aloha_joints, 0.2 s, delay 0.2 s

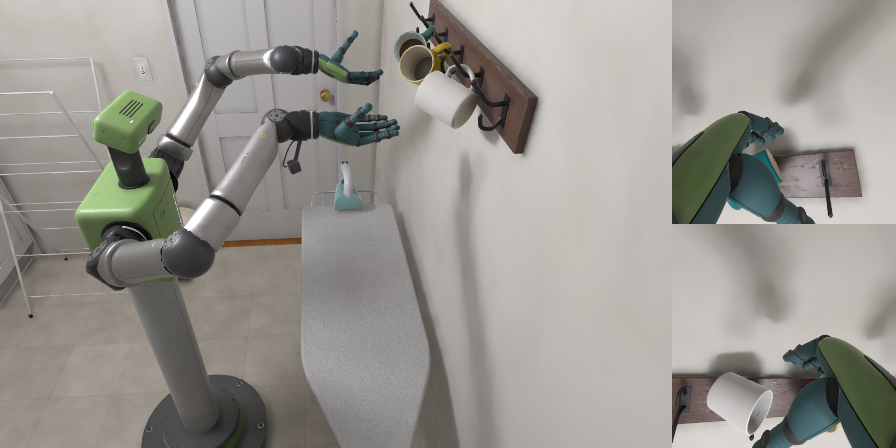R joints 125 33 -88 87 44 -62 -85, 681 -168 1563, 82 -28 50, 57 43 -70, 96, tips 15 -12 123, 21 101 126, 4 106 126, -13 107 122, -28 101 104. L joints 143 30 -111 80 64 -55 -88, 684 199 1585, 85 31 43, -52 34 78, 96, tips 15 12 123, 21 -105 124, 4 -106 125, -13 -107 121, -28 -104 102. Camera 552 -1053 1983, 3 79 -62, 100 -4 -1
[2.495, 0.522, -1.934, 1.396, 1.117, -0.959, -1.542, 1.00, 0.015, 0.012, 0.123, 0.021, -0.105, 0.124, 0.004, -0.106, 0.125, -0.013, -0.107, 0.121, -0.028, -0.104, 0.102, 2.186, 0.581, -1.530, 1.523, 0.774, -1.078, -1.484, 1.00, 0.015, -0.012, 0.123, 0.021, 0.101, 0.126, 0.004, 0.106, 0.126, -0.013, 0.107, 0.122, -0.028, 0.101, 0.104]

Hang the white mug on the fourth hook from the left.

done
